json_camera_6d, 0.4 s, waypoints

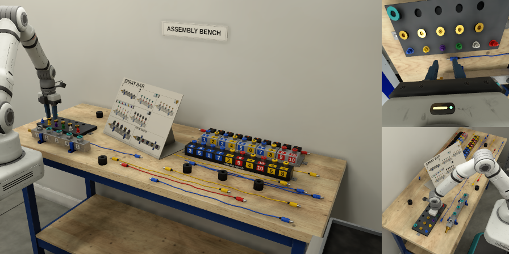R -697 -53 1861, -1 93 36, 88 19 -44, 35. Base. Camera 741, 1 -93 -38
{"arm": {"position": [-0.697, -0.053, 1.861], "rotation": [0.480, -0.311, 0.820, 0.877, 0.186, -0.443], "gripper": 0.035}, "base": [0.000, 0.000, 0.000]}

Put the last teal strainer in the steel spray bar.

{"arm": {"position": [-0.721, -0.077, 1.954], "rotation": [0.479, -0.319, 0.818, 0.877, 0.190, -0.441], "gripper": 0.035}, "base": [0.000, 0.000, 0.000]}
